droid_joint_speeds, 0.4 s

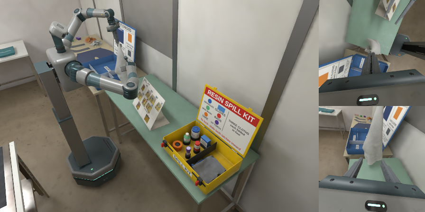R joints 74 60 -79 127 -83 36 -17, 529 -89 1183, 20 82 -53, 97 -24 0, 70. L joints 126 33 -103 99 -61 86 -2, 582 130 1366, 8 -10 -99, -91 -41 -3, 3. Torso joints 854. Base. Camera -177 -1665 2094, 43 65 -63, 81 -58 -4

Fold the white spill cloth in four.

[0.00, 0.00, 0.00, 0.00, 0.00, 0.00, 0.00, 0.45, 0.00, 0.00, 0.00, 0.00, 0.00, 0.00, 0.00, 0.95, 0.000, 0.000, 0.000, 0.000]
